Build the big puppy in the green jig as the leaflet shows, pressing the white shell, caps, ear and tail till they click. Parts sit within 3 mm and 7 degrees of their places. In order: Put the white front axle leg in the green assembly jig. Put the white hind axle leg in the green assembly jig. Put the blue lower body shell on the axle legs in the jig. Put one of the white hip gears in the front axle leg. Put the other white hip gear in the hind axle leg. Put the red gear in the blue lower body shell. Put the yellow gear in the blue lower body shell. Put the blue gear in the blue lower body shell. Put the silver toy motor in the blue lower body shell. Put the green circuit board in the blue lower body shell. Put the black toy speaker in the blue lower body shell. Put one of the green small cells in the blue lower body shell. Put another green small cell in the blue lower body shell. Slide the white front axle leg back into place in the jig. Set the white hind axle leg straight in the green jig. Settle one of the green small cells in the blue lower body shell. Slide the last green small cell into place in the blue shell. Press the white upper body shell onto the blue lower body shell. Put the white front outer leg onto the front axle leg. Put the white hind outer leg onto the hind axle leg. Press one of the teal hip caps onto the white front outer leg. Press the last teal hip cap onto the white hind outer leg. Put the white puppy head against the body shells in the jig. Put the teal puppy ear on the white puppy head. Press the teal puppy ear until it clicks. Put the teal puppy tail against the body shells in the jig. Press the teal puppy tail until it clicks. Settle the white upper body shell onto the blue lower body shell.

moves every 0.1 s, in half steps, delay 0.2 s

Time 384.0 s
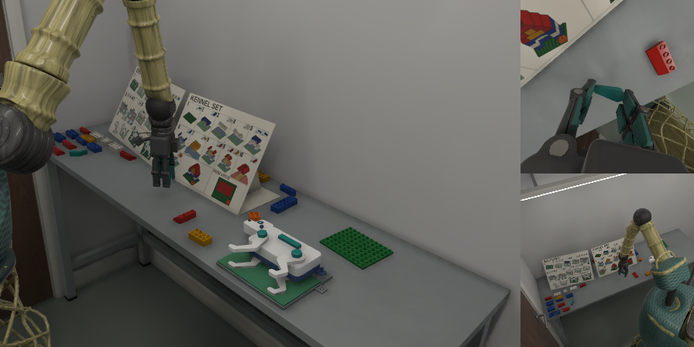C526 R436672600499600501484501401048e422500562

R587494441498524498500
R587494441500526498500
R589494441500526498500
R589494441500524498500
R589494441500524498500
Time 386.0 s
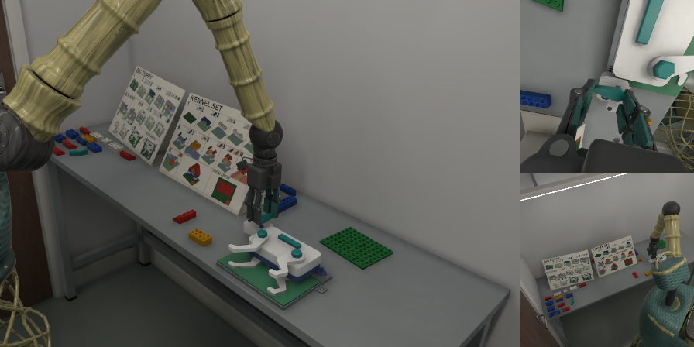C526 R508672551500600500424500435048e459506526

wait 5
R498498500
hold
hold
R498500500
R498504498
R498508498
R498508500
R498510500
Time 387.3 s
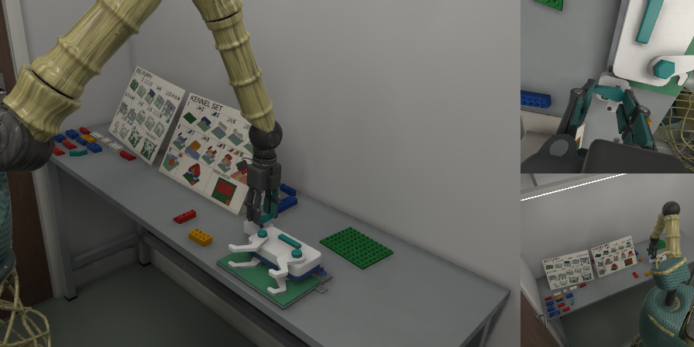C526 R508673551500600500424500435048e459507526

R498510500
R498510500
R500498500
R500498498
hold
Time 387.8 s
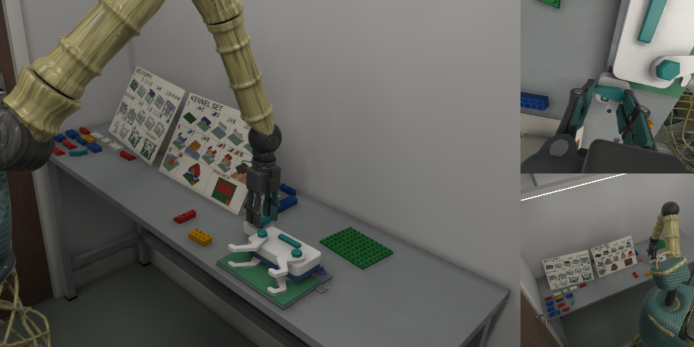C526 R507675551501600500424500435048e460508528

hold
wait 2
R500500500
R500500502
hold
R496500501
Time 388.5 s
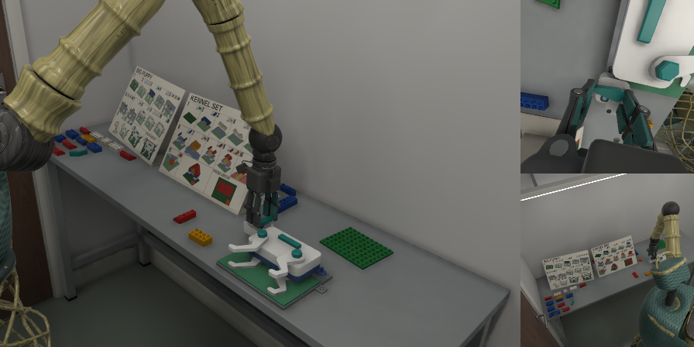C526 R508674551500600500424500435048e460508527

R496500499500502500500
R495500497
R497500497
R499500496
R501500496
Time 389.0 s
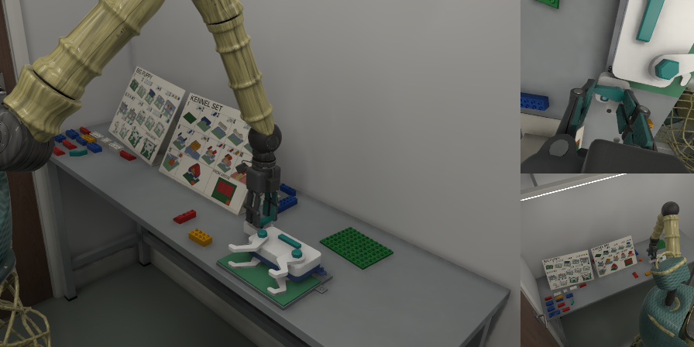C526 R507674551500600500423500436048e460508528

R503500497
hold
R502500502
R503500503
R501500504
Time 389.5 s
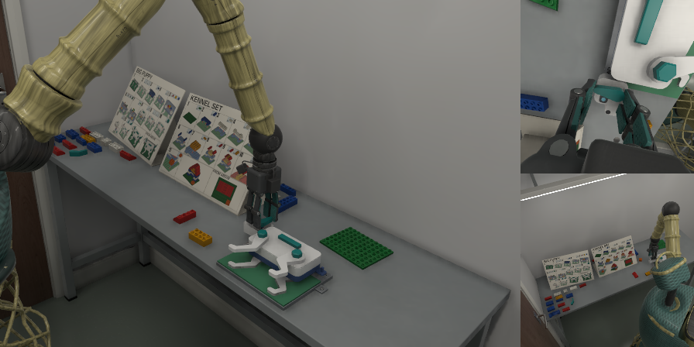C526 R508674550500600500423500436048e460508527

hold
R497498503
R496498501
R496500499
hold
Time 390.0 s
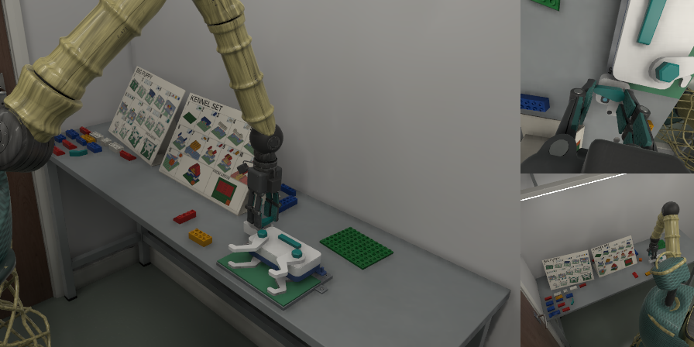C526 R508675551500600500423500436048e460508527

R498500498
hold
hold
hold
R498504500
R498508500
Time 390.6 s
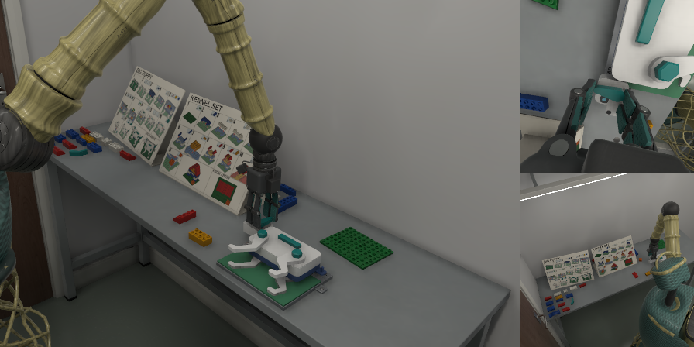C526 R508675551500600500423500436048e460508527

R500498500
hold
hold
hold
R498500500
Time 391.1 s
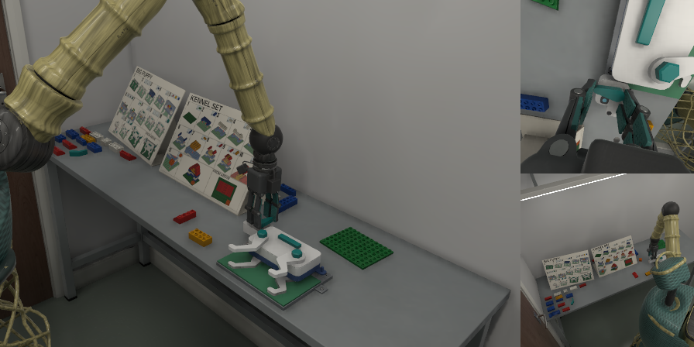C526 R508675551500600500423500436048e460508527

hold
R498498500
R498496500
R498494500
hold
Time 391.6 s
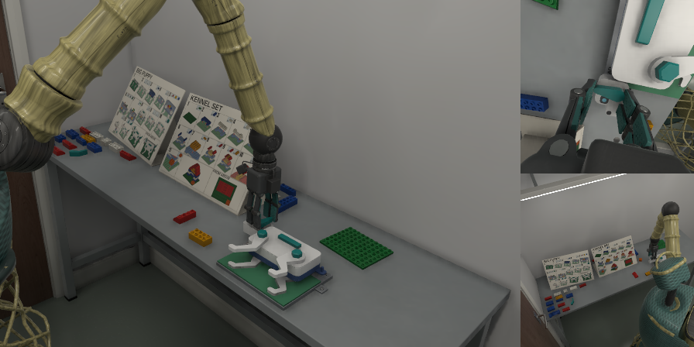C526 R508675551500600500423500436048e460508527

R498498502
R498502502
R498508502
R498498500
hold
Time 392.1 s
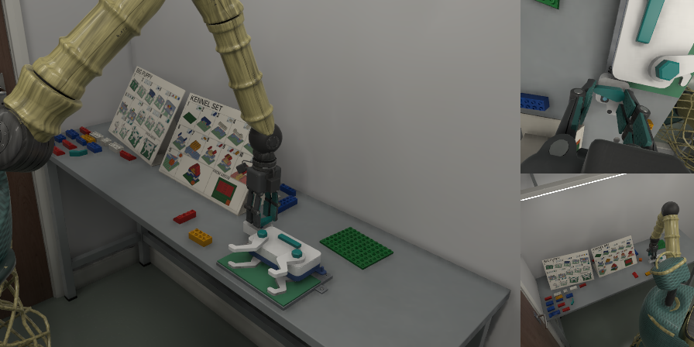C526 R507675551500600500423500436048e460508528

hold
hold
hold
hold
R502500498500498500500
R503500497
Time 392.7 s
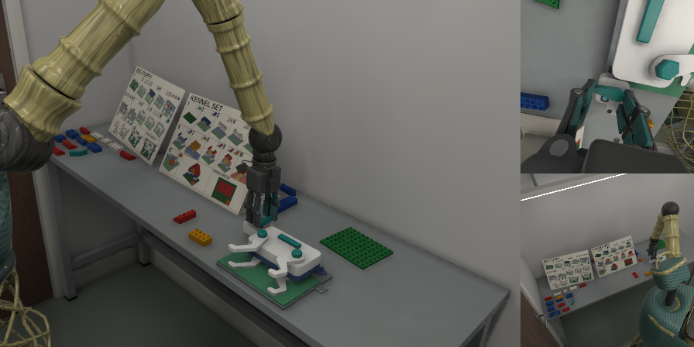C526 R507674551500600500423500436048e460508528

R502500500
R501500504
R497500505
R497498505
R497498503
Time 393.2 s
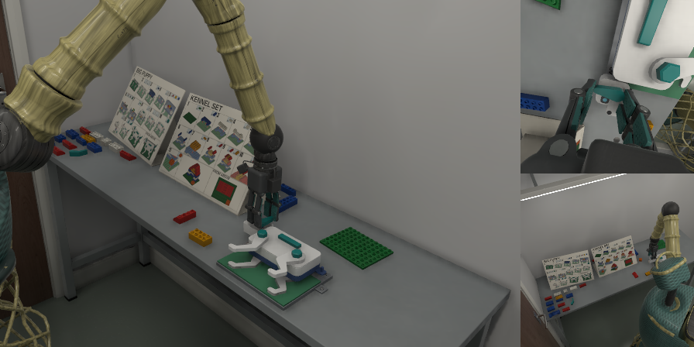C526 R508675551500600500424500435048e460508528

R494500501
R493500497
hold
R497500495
R499500494
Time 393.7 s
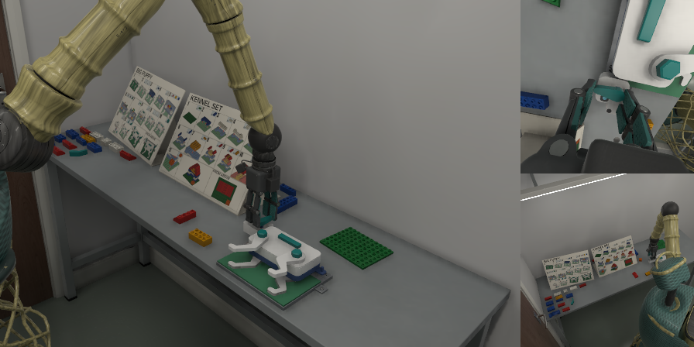C526 R507674552500600500424500435048e460508528

R501500496
R503500497
R504500499
R502500502
R501500504
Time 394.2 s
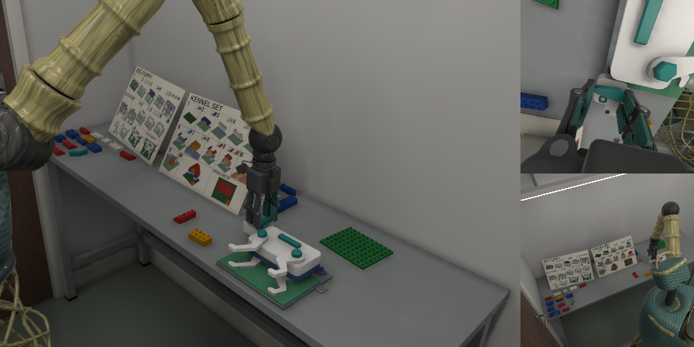C526 R507674551500600500424500435048e460508527

R497500505
hold
hold
hold
R498502500
R498506500
